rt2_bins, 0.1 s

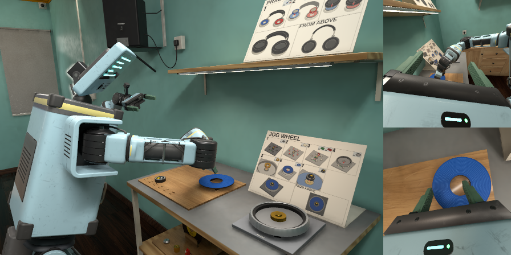R 605 -132 81, 56 3 -83, 7 -100 1, 71. L 409 104 418, 19 -98 -7, -92 -15 -36, 110. Base. Camera -220 -1069 538, 60 78 -19, 78 -62 -5

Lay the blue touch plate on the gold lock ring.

0 129 134 125 127 127 133 91 128 128 128 128 128 128 0 128 128 128
